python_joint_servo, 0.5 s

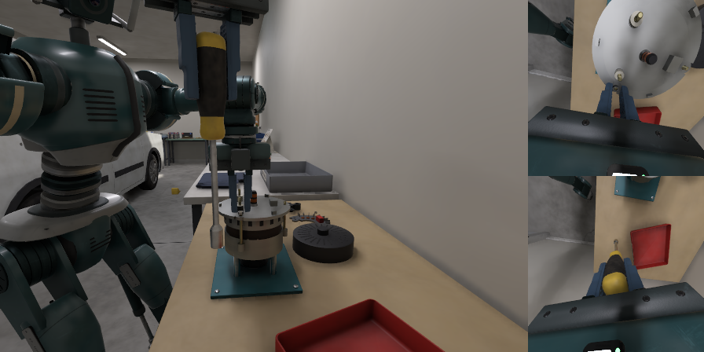R joints 118 49 -97 91 -71 103 -87, 469 -261 364, 0 2 -100, 75 66 1, 29. L joints 91 4 -94 85 -89 87 -168, 430 -59 173, 1 1 -100, 93 37 1, 14. Torso joints 402. Base. Camera 588 -521 327, -23 95 -19, 97 24 0
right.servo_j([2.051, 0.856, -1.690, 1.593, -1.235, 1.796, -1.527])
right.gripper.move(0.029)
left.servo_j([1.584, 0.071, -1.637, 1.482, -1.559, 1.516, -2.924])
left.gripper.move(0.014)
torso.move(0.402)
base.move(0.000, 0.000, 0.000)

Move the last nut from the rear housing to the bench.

right.gripper.move(0.000)
left.servo_j([1.574, 0.070, -1.645, 1.480, -1.569, 1.506, -2.928])
left.gripper.move(0.000)
